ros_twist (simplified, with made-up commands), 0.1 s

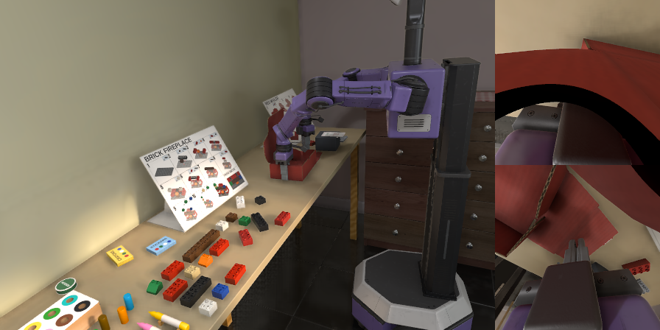R 504 -190 47, 0 0 -100, 72 -70 0, 5. L 539 118 16, 1 0 -100, -11 -99 0, 13. Base. Camera 167 1484 624, 35 -87 -36, -94 -33 -10

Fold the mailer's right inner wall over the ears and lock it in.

right_twist: {linear: {x: -0.011, y: -0.094, z: -0.010}, angular: {x: 0.02, y: -0.03, z: -1.58}}
right_gripper: {position: 0.002}
left_twist: {linear: {x: 0.000, y: 0.000, z: 0.000}, angular: {x: 0.00, y: 0.00, z: 0.00}}
left_gripper: {position: 0.003}
cmd_vel: {linear: {x: 0.000, y: 0.000}, angular: {z: 0.00}}
